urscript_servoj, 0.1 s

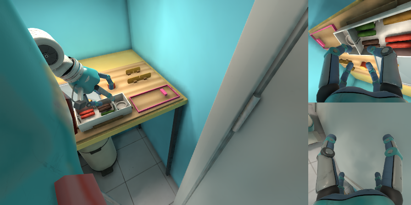R joints -28 7 8 65 110 -28 -46, 188 -365 689, 73 16 -66, 38 -91 20, 126, tips 0 -73 123, 72 0 123, 0 72 123, -72 0 123. L joints -39 25 12 130 28 -65 13, 221 452 932, 47 8 -88, -84 -26 -47, 51, tips 0 32 123, 32 0 123, 0 -32 123, -32 0 123. Torso joints 636. Base. Head 52 43. Camera 126 65 1236, 45 57 -68, 78 -62 0
servoj([-0.4932, 0.1179, 0.1468, 1.1266, 1.9234, -0.4916, -0.7971]) # right
rq_move(0) # right
set_thumb([0.000, -0.073, 0.123]) # right
set_index([0.072, 0.000, 0.123]) # right
set_middle([0.000, 0.072, 0.123]) # right
set_ring([-0.072, 0.000, 0.123]) # right
servoj([-0.6869, 0.4297, 0.2181, 2.2733, 0.4825, -1.1402, 0.2342]) # left
rq_move(153) # left
set_thumb([0.000, 0.032, 0.123]) # left
set_index([0.032, 0.000, 0.123]) # left
set_middle([0.000, -0.032, 0.123]) # left
set_ring([-0.032, 0.000, 0.123]) # left
set_torso([0.636])
set_base([0.000, 0.000, 0.0000])
set_head([0.8989, 0.7520])

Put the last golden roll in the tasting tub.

servoj([-0.5855, 0.4843, 0.3442, 2.1774, 0.6989, -1.4227, 0.4044]) # left
rq_move(185) # left
set_thumb([0.000, 0.025, 0.123]) # left
set_index([0.024, 0.000, 0.123]) # left
set_middle([0.000, -0.024, 0.123]) # left
set_ring([-0.024, 0.000, 0.123]) # left
set_base([0.000, 0.000, 0.0002])
set_head([0.8975, 0.7498])
